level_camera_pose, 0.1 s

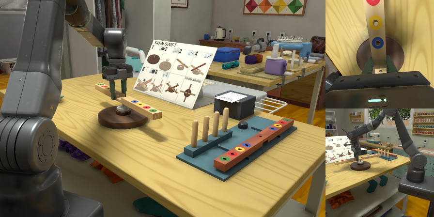R -170 328 1065, 1 100 -1, 81 0 59, 35. Base. Camera 1399, 1 33 94, 100 -2 0
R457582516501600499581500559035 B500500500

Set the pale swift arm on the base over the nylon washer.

R457583517500600500581500559025
